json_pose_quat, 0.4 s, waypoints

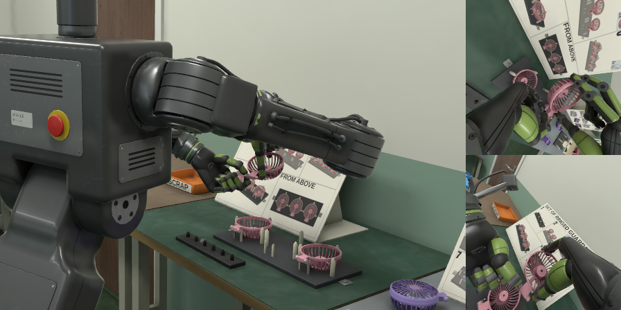R 573 -44 195, 29 12 -95, 88 35 31, 84, tips 7 -5 124, 23 95 128, 6 94 127, -10 43 56, -22 42 51. L 522 -38 166, -8 -100 -1, -49 3 87, 0, tips 18 -34 107, 19 -54 108, 7 -45 63, -10 -41 57, -22 -41 52. Base. Camera -744 -795 555, 82 52 -22, 54 -84 3
{"right": {"position": [0.573, -0.044, 0.195], "rotation": [0.086, 0.554, 0.817, 0.133], "gripper": 0.084, "thumb": [0.007, -0.005, 0.124], "index": [0.023, 0.095, 0.128], "middle": [0.006, 0.094, 0.127], "ring": [-0.010, 0.043, 0.056], "little": [-0.022, 0.042, 0.051]}, "left": {"position": [0.522, -0.038, 0.166], "rotation": [0.688, 0.680, -0.206, 0.151], "gripper": 0.000, "thumb": [0.018, -0.034, 0.107], "index": [0.019, -0.054, 0.108], "middle": [0.007, -0.045, 0.063], "ring": [-0.010, -0.041, 0.057], "little": [-0.022, -0.041, 0.052]}, "base": [0.000, 0.000, 0.000]}

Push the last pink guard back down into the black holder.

{"right": {"position": [0.572, -0.041, 0.195], "rotation": [0.085, 0.556, 0.815, 0.136], "gripper": 0.068, "thumb": [0.024, 0.030, 0.127], "index": [0.020, 0.086, 0.129], "middle": [0.006, 0.074, 0.124], "ring": [-0.010, 0.044, 0.055]}, "left": {"position": [0.519, -0.051, 0.166], "rotation": [0.681, 0.663, -0.243, 0.193], "thumb": [0.019, -0.043, 0.103], "index": [0.020, -0.045, 0.103], "ring": [-0.011, -0.043, 0.056], "little": [-0.021, -0.041, 0.051]}}
